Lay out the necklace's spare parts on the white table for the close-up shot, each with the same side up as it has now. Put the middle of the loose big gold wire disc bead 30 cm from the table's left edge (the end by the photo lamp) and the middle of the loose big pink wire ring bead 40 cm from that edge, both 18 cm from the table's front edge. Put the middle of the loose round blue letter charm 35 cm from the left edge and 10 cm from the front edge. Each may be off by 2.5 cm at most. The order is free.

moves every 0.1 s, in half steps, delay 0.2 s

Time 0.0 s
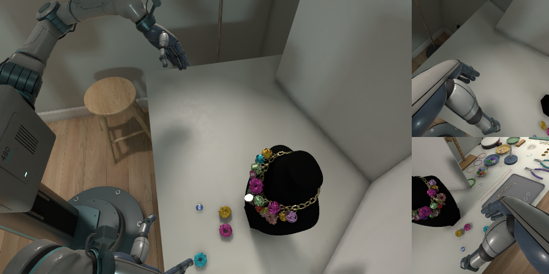C556 R481632275535561571563540434093t515490622i521603619m504605623r487605619l472601598e380623212 L475637414533555424449442436093t515510622i521397619m504395623r487394619l472398598e368628458

hold
Lm500501500
Li498500500m500515501r500508502l500502501
Li496500500m500539494r500536501l501519507
Li495500500m501558477r501558485l504543503
Lm502552466r503561465l508561482
Lm502530470r504540462l509549468
Li499500500m501511483r503517471l506526473
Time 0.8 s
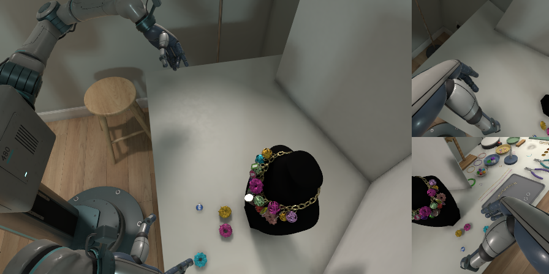C556 R481632275535561571563540434093t515490622i521603619m504605623r487605619l472601598e380623212 L475637414533555424449442436075t515510622i517397619m505444612r487441615l474428605e368628458

Lm501503493r501503489l503508484
Lt500499500i500501500r500501494l502502493
R498496499 L502502494t500488500i499511503r500501497
R496492495 L504504483501500498500r500501497
R493484490 L506508470505502496500t500489500
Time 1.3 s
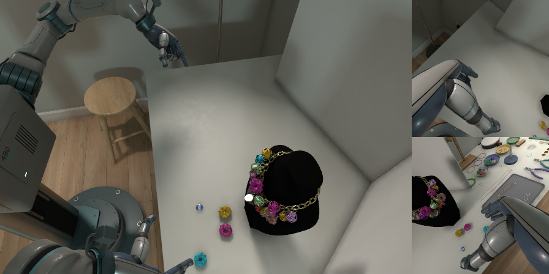C556 R481632275535561571563540434093t515490622i521603619m504605623r487605619l472601598e380623212 L475637414533555424449442436064t515509622i516398619m506463587r491468580l481467572e368628458

R488476486 L510514458506504495500t500488500i500510502
R484466484 L516518443506504495500t500495500i501501500
R482460480 L519522428507504493500t500487500i501513502m500501498r500501497l501500498
R480456476 L522524417510504490500t500500499i500505501m499500500r500500499l501500500
R478452475 L524526411511504491500t500501500
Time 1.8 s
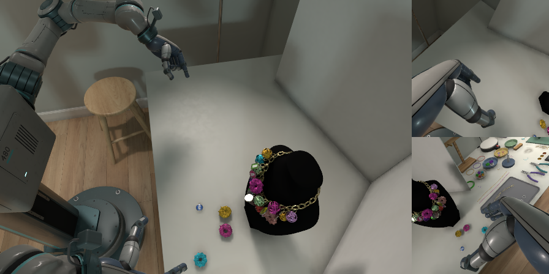C556 R478625272535561571563540434093t515490622i521603619m504605623r487605619l472601598e378623212 L479641402534558426445448435040t515492622i515411622m507463587r491468578l482468571e371624458

R478450475 L524528407511504491500t500503500i499500500m500500501
R477450474 L525530405511506488500t500499500
R478452475 L524528407511506488500t500497500
R479456478e500498500 L523526409511504491500t501487499i501513500m500500499r500501498l501500499
R482462480e504498501 L525526410511504491500t502473495i503529497m500502496r500501496l501501497
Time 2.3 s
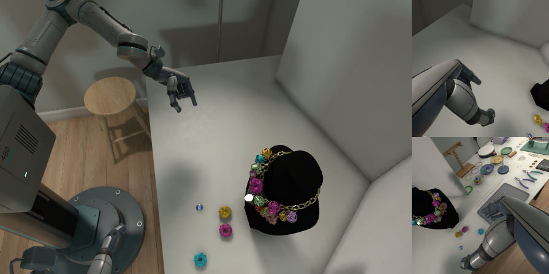C556 R471612265535561571564540434093t515490622i521603619m504605623r487605619l472601598e376623211 L486648377536562430437461433035t515490622i515417623m506464587r491468578l482468570e385612452

R486468482 L526526408511506488500t500494499i500504500m500500499r500500499l501500500
R488472486 L525528405511506488500t499509501i499487500m500499501r500500501l500499502e572480433
R491480491 L524528407513504489500
R495490497 L526528408513504489500i499490500
L526528408511506488500
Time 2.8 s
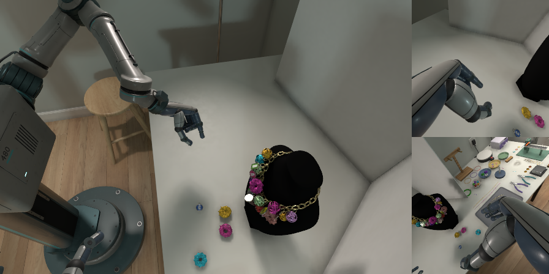C556 R467602260535561571563540434093t515490622i521603619m504605623r487605619l472601598e377622212 L493656351538566436431475432023t515481622i515423623m506464586r491469578l482468570e405603436

L526530408510506490500
L527530409511504491500t500501500
L529532410513504489500
L530534413511506488500
L532538420510504490500
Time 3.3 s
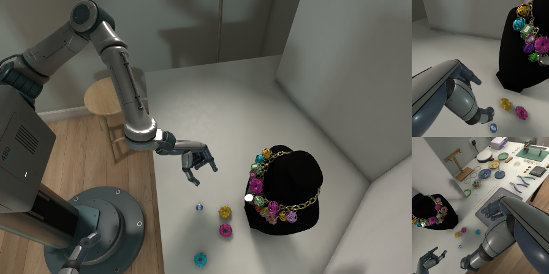C556 R466602260535561571564540434093t515490622i521603619m504605623r487605619l472601598e377622212 L500664326541570441426489434032t515488622i515417623m506463586r491469578l482468571e422601411

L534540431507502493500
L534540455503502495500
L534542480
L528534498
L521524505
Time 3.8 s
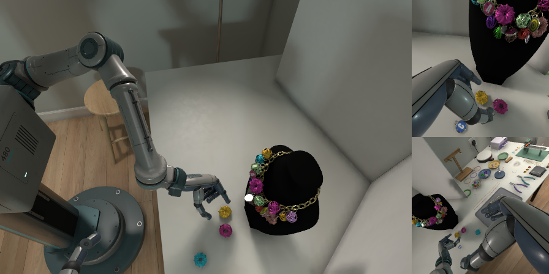C556 R466602260535561571564540434093t515490622i521603619m504605623r487605619l472601598e377622212 L509675307544571445423498437033t515488622i515417623m506463587r491469578l482468571e430609388

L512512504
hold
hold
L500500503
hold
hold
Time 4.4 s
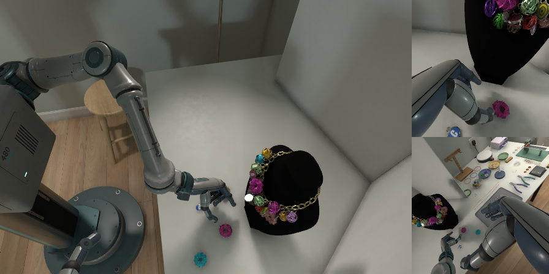C556 R466602260535561571564540434093t515490622i521603619m504605623r487605619l472601598e377622212 L513680307544570445423498436033t515488622i515417623m506463587r491469578l482468571e431614386

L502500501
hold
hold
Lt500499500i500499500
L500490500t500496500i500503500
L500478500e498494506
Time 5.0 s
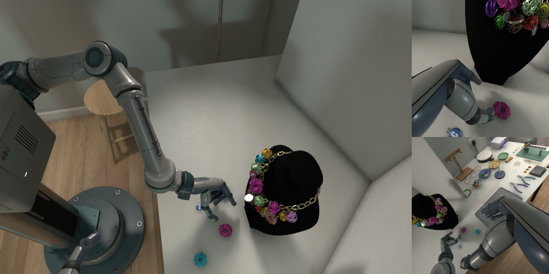C556 R466602260535561571564540434093t515490622i521603619m504605623r487605619l472601598e377622212 L514680308544570445423499436033t515488622i515417623m506463587r491469578l482468571e431614386

L500462500e496486509
L497448500t500497499i500503500m500501500l501500500
L483438500t501483497i501516499m500502497r500501497l501501498
L468440500t500497499i500505500m500501500r500500499l501500500
L457458499t501484496i502518497m500501497r500501497l501500498
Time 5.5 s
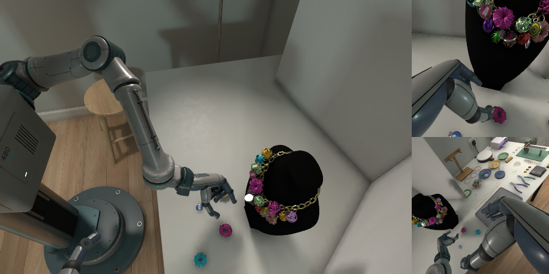C556 R466602260535561571564540434093t515490622i521603619m504605623r487605619l472601598e377622212 L513672308544570445423499436027t515484622i515421623m506463587r491469578l482468571e430610388

L452482498t499509501i499491500m500499502r500499501l500499501
L462494498
L476498500
L488500499t500505501
L496502499
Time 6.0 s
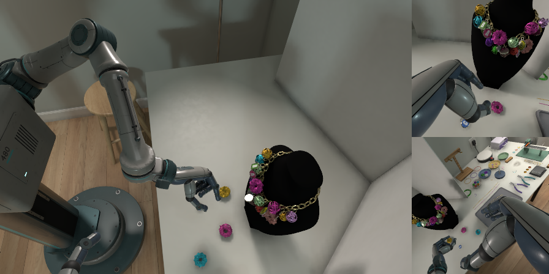C556 R466602260535561571564540434093t515490622i521603619m504605623r487605619l472601598e377622212 L503662308545570444423499436018t515479621i515426623m506464586r492469577l482468570e426602391

hold
hold
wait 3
L500500497
hold
hold
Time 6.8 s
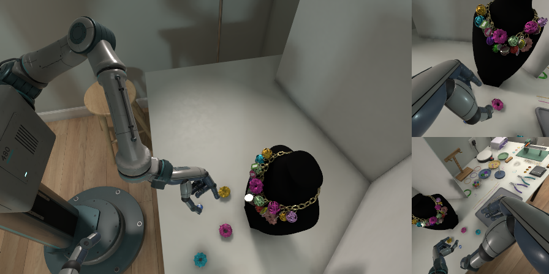C556 R466602260535561571564540434093t515490622i521603619m504605623r487605619l472601598e377622212 L501662307544570444423498436026t515484622i515422623m506464587r492468578l482467570e426601392

hold
L506506509500498500500t500504500i500495500
L512512518
L519522528502496501500
L524532539502494501500t500502500
L530540548500492500500
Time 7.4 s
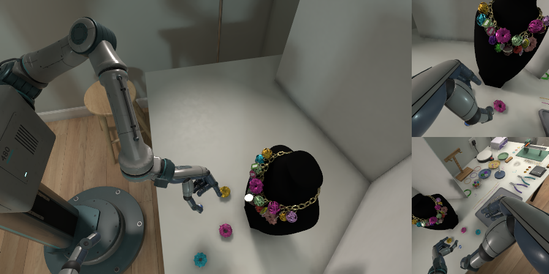C556 R466602260535561571564540434093t515490622i521603619m504605623r487605619l472601598e377622212 L503664310545571445424498435031t515487622i515418623m506464587r492468578l482467570e426602392

L535544551501492498500
L532544545501492498500
L526540533500494500500
L519534518
L513524506
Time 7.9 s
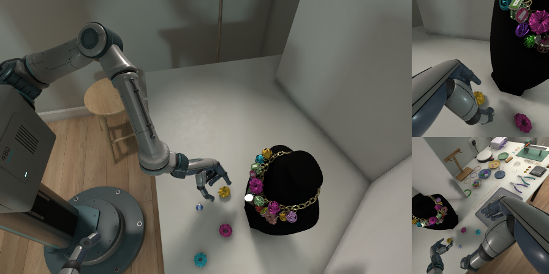C556 R466602260535561571564540434093t515490622i521603619m504605623r487605619l472601598e377622212 L511675322549571449428499430032t515488622i515417623m506464587r492468578l482467570e428607396

hold
L500502500
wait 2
Lt500496500i500504500
L503502502t501489499i501512500m500501498r500501499l501501500
L505504503t500496500i500504500m499500500r500501500l501500501
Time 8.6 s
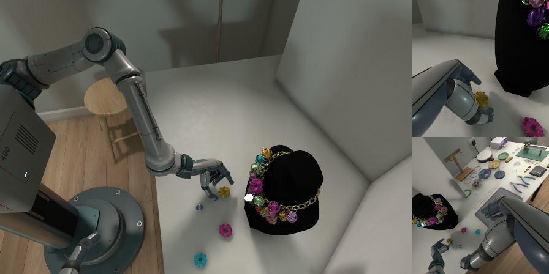C556 R466602260535561571564540434093t515490622i521603619m504605623r487605619l472601598e377622212 L513680324549571449429499430032t515488622i515417623m506464587r492468578l482467570e430610396

L504506505t501487498i501514499m500501498r500501498l501500499
L504508505t500503500i500497500m500499501r499500500l500500501
L503510502
L502510501i499492500r500500501
L500510500
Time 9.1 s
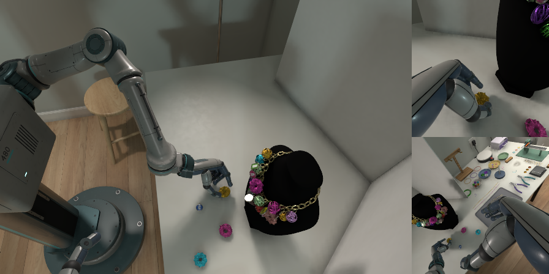C556 R466602260535561571564540434093t515490622i521603619m504605623r487605619l472601598e377622212 L514681325549571449429499430015t516477621i516429623m506464586r491469577l482468570e430611396

L500512500
L500512500r500500499
L500512500
L500512500
L500510500
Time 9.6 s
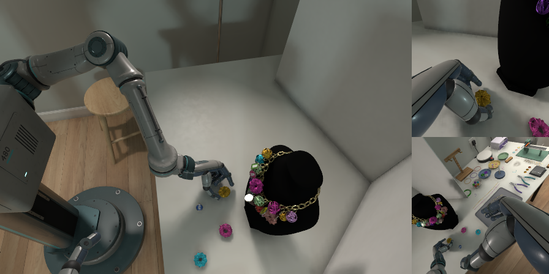C556 R466602260535561571564540434093t515490622i521603619m504605623r487605619l472601598e377622212 L514684325549571449429499430026t515483621i515421623m506463587r491469579l482468571e430613396

L500510500
L500512500
L500500500
hold
hold
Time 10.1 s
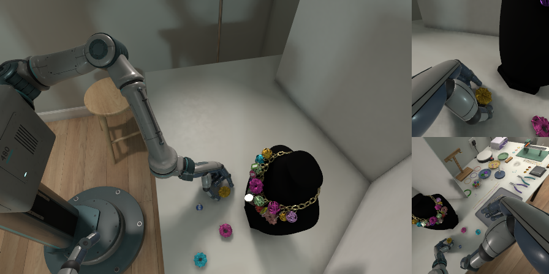C556 R466601260535561571564540434093t515490622i521603619m504605623r487605619l472601598e377622212 L514686325550571449429500430026t516484621i516422623m506463587r491469578l482468571e431614395

hold
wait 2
Lt499496500i499506500
Li500506500
hold
Li500504500
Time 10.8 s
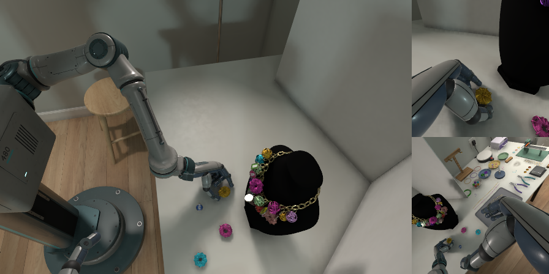C556 R466602260535561571564540434093t515490622i521603619m504605623r487605619l472601598e377622212 L514686325549571449429499430026t515483621i515422623m506463587r491469578l482468571e431614395

Li500499500
Lt500497500
Lt500497500
Lt500496500
L500500500t500496500
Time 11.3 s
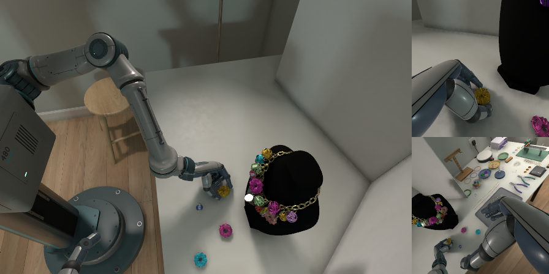C556 R466602260535561571564540434093t515490622i521603619m504605623r487605619l472601598e377622212 L514686325549571449429499430020t515480622i515426623m506463587r491469578l482468571e431614395

hold
Lt500496500
Lt500498500i500504500m500501499r500500499l501500499
Li500505500m500502496r500501496l501500497
Lt499497499i500506499l502501497
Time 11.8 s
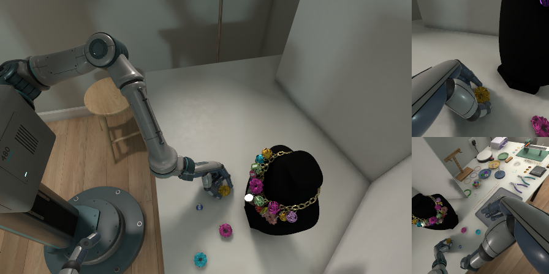C556 R466602260535561571564540434093t515490622i521603619m504605623r487605619l472601598e377622212 L514686325549571449429499430016t516475622i515424623m506463587r491469578l482468571e431614395

Lt499496499i500506500m500502496r500501496l501501496
Lt500495499m500501496r500501496l501500497
Lm500501496r500501496
Ll501500498
L500500500
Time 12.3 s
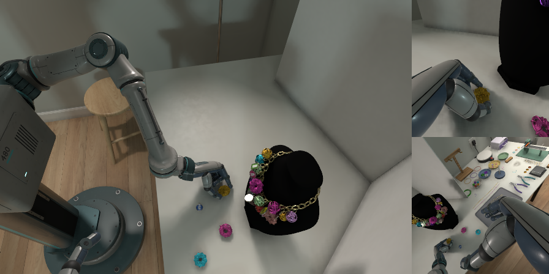C556 R466602260535561571564540434093t515490622i521603619m504605623r487605619l472601598e377622212 L514686325549571449429499430015t515476622i515427623m506466581r492470573l482469565e431614395

L500498500m500500499r500500497
L500496500
L500494500
L500490500
L500488500t500493499i500505499
L500486500i500505499
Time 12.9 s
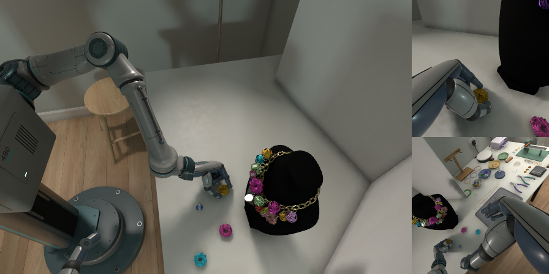C556 R466602260535561571564540434093t515490622i521603619m504605623r487605619l472601598e377622212 L514685325549571449429499430012t515474622i515429623m506466579r492470571l483469563e431613395

L500488500
Lt500499501i500500501m500498508r499498507l500498507
L500498500t500499501
hold
Lt499497501i500503500
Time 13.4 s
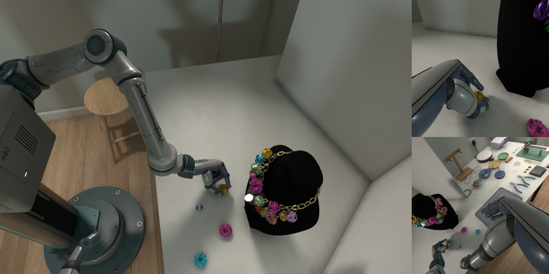C556 R466602260535561571564540434093t515490622i521603619m504605623r487605619l472601598e377622212 L514682325549571449429499430002t516468621i515435622m506466580r492470572l483469564e430612396

Lt500507500i500496500
Lt500517500i500487500l500500501
hold
hold
hold
